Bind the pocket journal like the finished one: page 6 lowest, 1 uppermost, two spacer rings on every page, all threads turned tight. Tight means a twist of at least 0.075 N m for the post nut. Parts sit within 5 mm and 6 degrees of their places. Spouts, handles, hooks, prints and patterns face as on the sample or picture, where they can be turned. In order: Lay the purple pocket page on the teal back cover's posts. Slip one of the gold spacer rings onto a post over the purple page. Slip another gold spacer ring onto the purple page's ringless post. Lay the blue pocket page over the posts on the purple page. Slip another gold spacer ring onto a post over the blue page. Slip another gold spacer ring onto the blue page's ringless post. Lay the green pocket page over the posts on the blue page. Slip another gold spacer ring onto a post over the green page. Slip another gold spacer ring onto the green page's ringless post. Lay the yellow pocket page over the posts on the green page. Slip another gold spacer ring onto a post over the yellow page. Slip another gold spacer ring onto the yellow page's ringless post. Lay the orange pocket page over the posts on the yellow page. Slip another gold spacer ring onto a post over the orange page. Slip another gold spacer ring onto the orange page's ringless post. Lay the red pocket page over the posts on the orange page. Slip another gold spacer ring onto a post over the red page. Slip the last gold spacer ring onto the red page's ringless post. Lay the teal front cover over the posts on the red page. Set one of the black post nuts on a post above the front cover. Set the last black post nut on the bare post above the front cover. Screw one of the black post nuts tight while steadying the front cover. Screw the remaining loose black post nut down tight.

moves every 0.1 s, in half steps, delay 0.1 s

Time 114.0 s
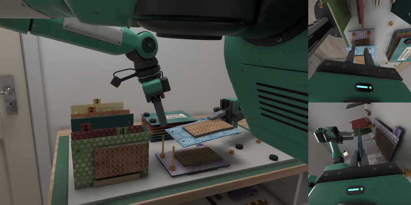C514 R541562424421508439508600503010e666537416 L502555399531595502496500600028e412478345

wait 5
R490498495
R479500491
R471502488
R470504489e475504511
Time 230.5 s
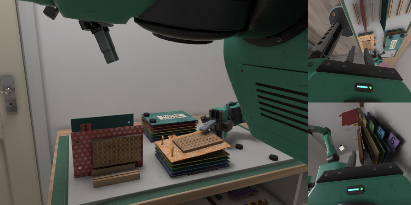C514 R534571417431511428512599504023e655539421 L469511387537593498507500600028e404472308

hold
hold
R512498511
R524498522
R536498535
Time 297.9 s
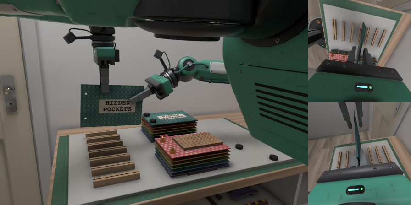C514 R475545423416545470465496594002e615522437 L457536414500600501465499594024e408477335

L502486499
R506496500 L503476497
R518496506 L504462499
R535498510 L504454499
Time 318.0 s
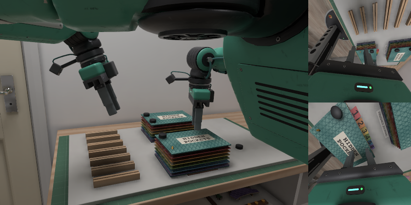C514 R534566421499600500500500600036e626510442 L470544387537593498506500600027e403485308

R608522533500492500500
R608524533500494500500
R605526533500494500500
R603530533500494500500
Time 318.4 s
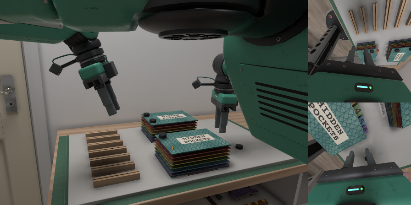C514 R554570427499600500496500600036e644509439 L469544387538593498506500600027e403485308

R593534528500494500500
R571538521500494500500
R546538513
R522536507
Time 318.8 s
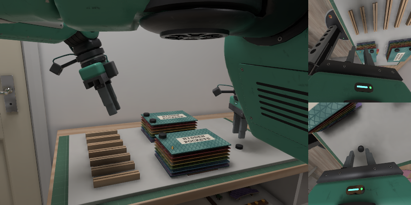C514 R572579433499600500491500600036e664509432 L470544387537593498506500600027e403485308

R507528502
R502514499
hold
hold
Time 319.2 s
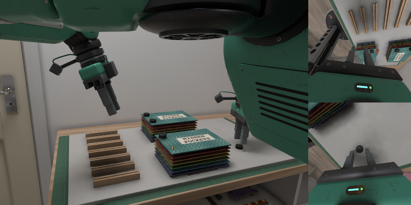C514 R573583433499600500491500600036e665510431 L470544387537593498506500600027e403485308

hold
hold
R499500498
hold
hold
R502498499
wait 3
R502510499
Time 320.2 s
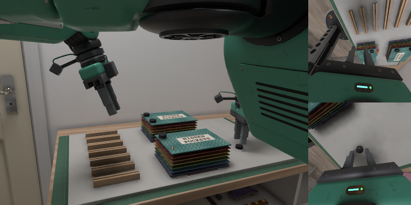C514 R572583433499600500491500600036e664511431 L470544387537593498506500600027e403485308

R502522499
R502530499
R502526499
R502518499
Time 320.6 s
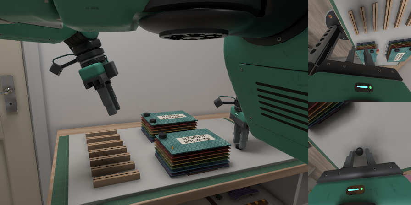C514 R572587434500600500491500600036e664512431 L470544387537593498506500600027e403485308

R502508499
hold
R502500499500500500484
hold
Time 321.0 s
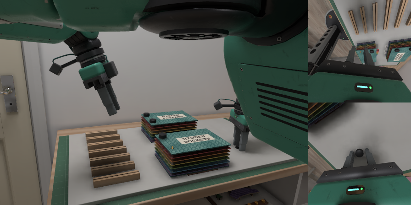C514 R572589434500600500491500600036e664513430 L470544387537593498506500600027e403485308

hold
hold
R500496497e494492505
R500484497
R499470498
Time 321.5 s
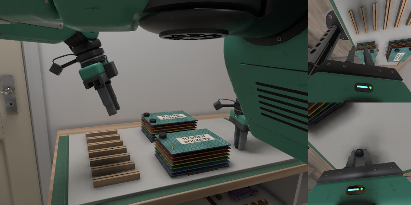C514 R572589434500600500491500600025e663512431 L470544387537593498506500600027e403485308

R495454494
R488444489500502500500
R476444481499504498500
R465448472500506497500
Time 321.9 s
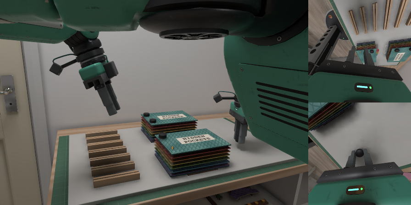C514 R571581433499600500491500600025e663510432 L470544387537593498506500600027e403485308

R452452462502506499500
R440454454500506500500
R429460448
R422464443500504500500
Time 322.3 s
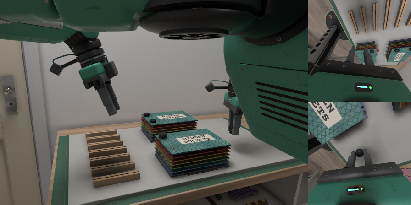C514 R559570425500600500496500600025e649509438 L470544387537593498506500600027e403485308

R419468440500506500500
R419472440500506500500
R418476439500506500500e393504511
R415478438501506502500e390502505
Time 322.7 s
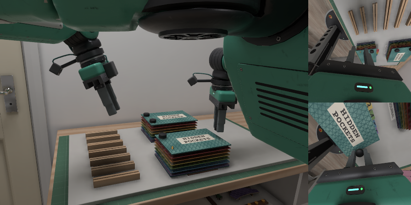C514 R544564414501600500499500600025e633510441 L469544387537593498506500600027e403485308

R415482438500506503500
R417486437498506501500
R423494442
R431500448500504500500
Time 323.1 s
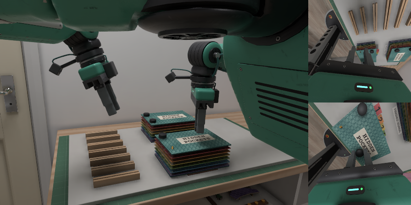C514 R524560400500600500504500600025e605512440 L469544387537593498506500600027e403485308

R446510459501506502500
R461518470501506502500
R480524483
R493522492
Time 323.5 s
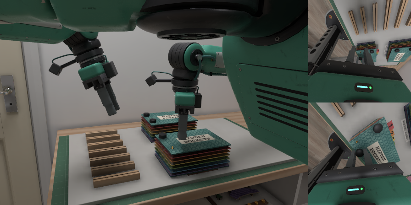C514 R513563393500600500508500600025e594515436 L469544387537593498506500600027e403485308

R500514497
hold
hold
hold
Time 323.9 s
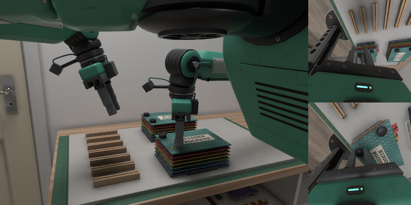C514 R512566392500600500508500600025e594516436 L469544387537593498506500600027e403485308

hold
hold
R506498500
hold
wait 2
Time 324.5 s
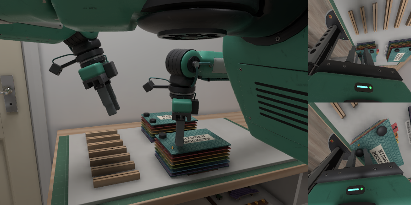C514 R512566392500600500508500600025e594516436 L469544387537593498506500600027e403485308

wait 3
R502500499
R499500498
R493502498
R492502499
R492502499
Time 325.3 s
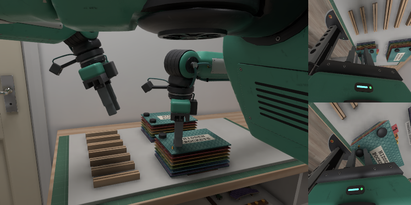C514 R511567392500600500508500600025e593516436 L469544387537593498506500600027e403485308

R493502498
R493502498
R492502499
R492504499
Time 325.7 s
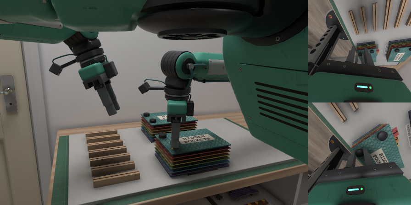C514 R509567392500600500508500600025e591516435 L469544387537593498506500600027e403485308

R496506498
R499508498
R502508499
R503508500
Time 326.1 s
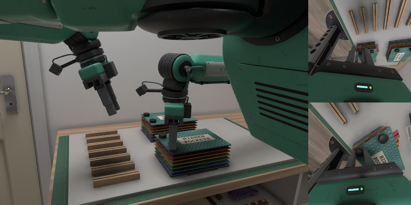C514 R508569392500600500508500600025e590517434 L469544387537593498506500600027e403485308

R503508500
R502506499
R502498499
hold
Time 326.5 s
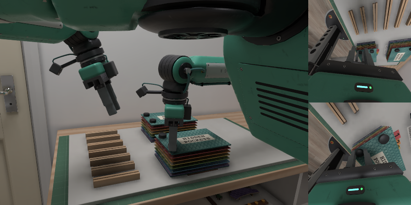C514 R508570392500600500508500600025e591517434 L470544387537593498506500600027e403485308

hold
hold
hold
hold
R504498499500500500511
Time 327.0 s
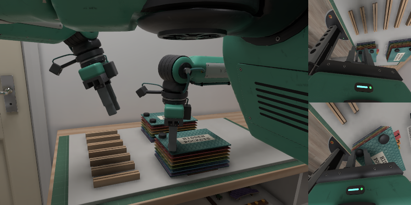C514 R508570392500600500508500600025e591517434 L469544387537593498506500600027e403485308

hold
hold
R502498499
R502494499
R502480499
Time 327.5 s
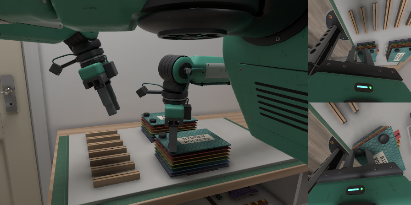C514 R508570392500600500508500600036e591517434 L469544387537593498506500600027e403485308

R506468500498502501500
R510464505494504502500
R518470511487510503464
R526480515481516506500
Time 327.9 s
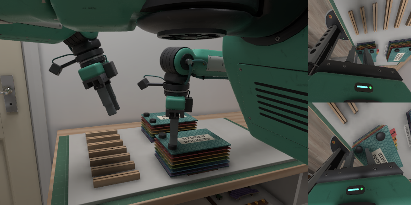C514 R509563394498600496511504599036e594515436 L469544387538593498506500600027e403485308

R530490516475522508500
R531498518471524509500
R530500519471524509500 L507500502500498503509
R528502518471524509500 L518504508501496507500
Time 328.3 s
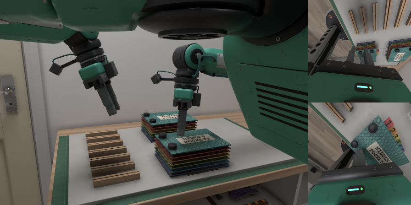C514 R515562397490597478526524594000e609521437 L470544388537593498505500600031e403485308

R528502518471524509500 L534510521500492513500
R528504521472524511500 L558518537499488520500
R530504522472524511500 L574526549497484524500
R528504521471524509500 L584530554498484525500
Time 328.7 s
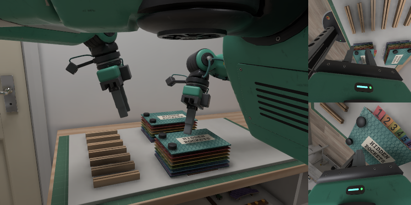C514 R521563402478590462539544581000e624527435 L480548394525597499498501600036e406486325

R528504521471524509500 L584532554500482524500e545506638
R527504519471526509500e566528475 L584534552500482524500e558504640
R527504519471524509500 L575538547500484524500e563508628
R527506519471524509500 L561544537500486521500e563516607
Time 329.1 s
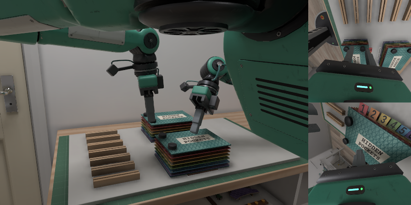C514 R525565406466580450547560564000e635531431 L495555404510599500487501599036e413487346

R525502523472524511500 L542540527499488517500
R524504522472524511500 L522534513
R524504522471524509500 L507524502
R524504522472524508500 L500512497
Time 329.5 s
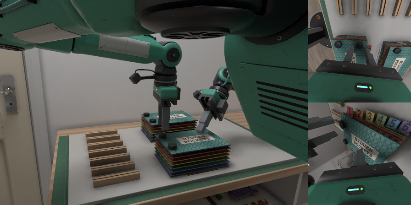C514 R531566411451566442551575542000e647536425 L502563409500600500480500598036e423490363

R524502522475522508500
R521502519480518507500
R516502513485512505500 L502498499501500502500
R508502506
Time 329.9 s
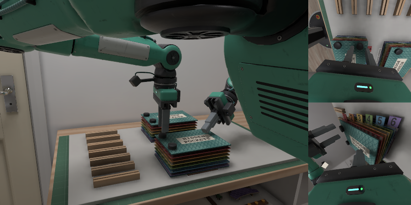C514 R536567415439553440552583521000e657540419 L502564409500600500480500598036e424491363

R503500500498502501500
R499498498
hold
hold
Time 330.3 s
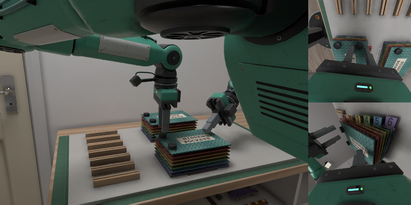C514 R536567416438551441551584519000e658540418 L502564409500600500480500598036e424491363

hold
R499498496
R498498494
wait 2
L500498497
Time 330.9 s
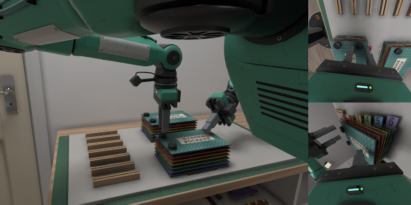C514 R536567415438551441551584519000e658540418 L502564409500600500480500598036e424491363

hold
R500502497
R500506497
R499508498
R500508500
R502510499
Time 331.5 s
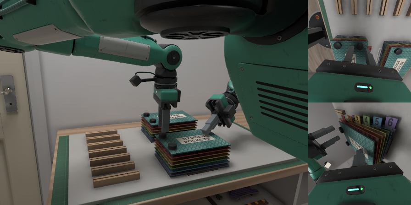C514 R535568415438551440551584519000e658541418 L502564409500600500480500598036e424491363

R502510499
R500510497
R500514497
R502498499
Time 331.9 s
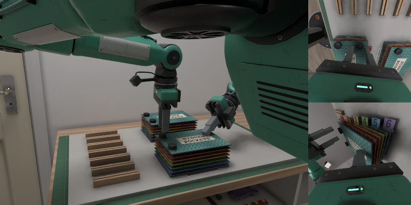C514 R536570415438551440550584519000e658541417 L503564409500600500480500598036e424491363

hold
hold
hold
hold
hold
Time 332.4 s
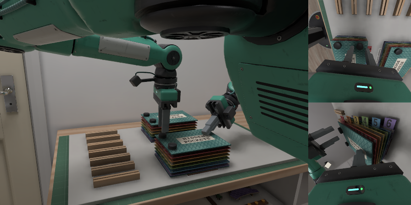C514 R536569415438551440551584519000e658541417 L502564409500600500480500598036e424491363

R502502499
R502504499
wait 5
L500512500
L500526500
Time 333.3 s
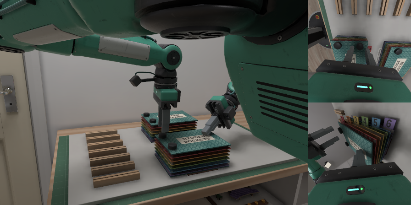C514 R536569415438551440551584519000e658541417 L502564409500600500480500598036e424491363

L499532498
L499526498
L499516498
hold
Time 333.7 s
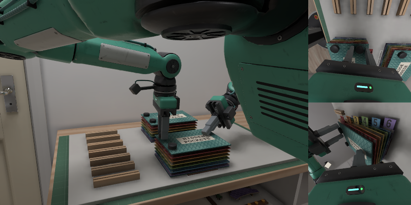C514 R536569415438551440551584519000e658541417 L502570409500600500480500598036e424494363

L502500499
L502498499500500500484
hold
hold
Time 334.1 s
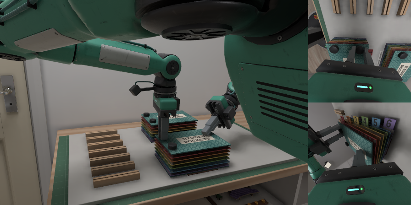C514 R536569415438551440551584519000e658541417 L502570409500600500480500598025e424495363

hold
hold
R500504497
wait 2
L502498499500528500508
L502498499500558500500e501488504
L502498499500584500500
L502498499498602501500
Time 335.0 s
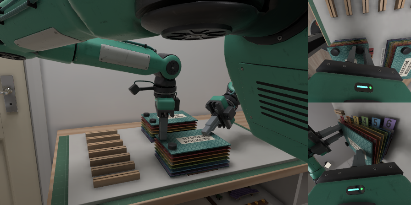C514 R536569415438551440551584519000e658541417 L502570409500600500500500600025e424494363

L502498499498612501500e501480507
L502498499498614501500
L502498499498614501500e505482509
L500498500498614501500
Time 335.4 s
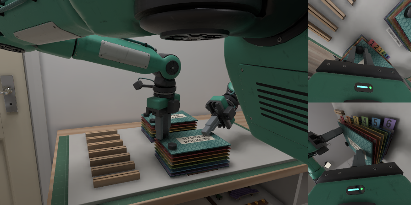C514 R536569415438551440551584519000e658542417 L502570409500600500569500572025e425490364

L502498499501614502500e504478507
L502498499501612502500
L502498499500614503500
L502498499498614501500e508486509
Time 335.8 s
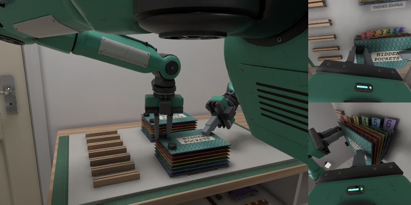C514 R536569415438551440551584519000e658542417 L502570409500600501599500489025e425486365

L502498499498614501500
L502498499500614503500
L503498497501616502500e506482510
L503498497500616500500
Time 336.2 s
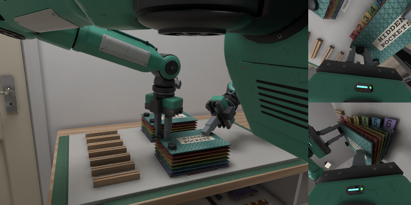C514 R536569415438551440551584519000e658541417 L502570409500600500568500427025e426484366

L503498497500614500500
L503496497501614502500
L503496497500616503500e508484509
L503496497498614501500
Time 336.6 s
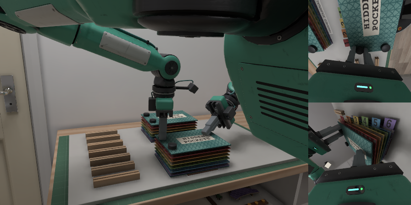C514 R536569415438551440551584519000e658541417 L502570409500600500493500400025e426481367

L503496500500612500500e505482506
L502498499500612500500
L502496499498614501500
L502496499498614501500
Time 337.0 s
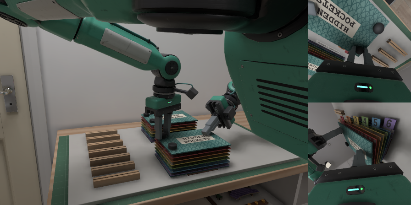C514 R536569415438551440551584519000e658541417 L502570409500600500423500437025e428477368

L502496499498614501500e504486505
L502498499500614500500
L500496497501614502500e508482506
L500496497501610502500
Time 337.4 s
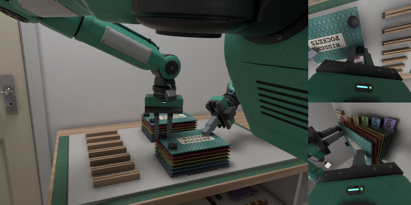C514 R536569415438551440551584519000e658541417 L502570409500600500403500523025e429474369

L500496497500596503500
L502496499500574503500
L500496500501544502500
L500496500500516500500
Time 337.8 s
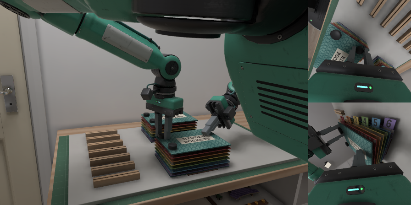C514 R536569415438551440551584519000e658541417 L502570409500600500435500576025e429473370

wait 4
L500496497
L500494497
hold
hold
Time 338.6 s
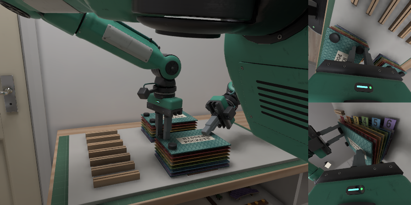C514 R536569415438551440551584519000e658541417 L502570409500600500437500578025e429473370

hold
L499496498500500500510
L499496498500500500507
hold
hold
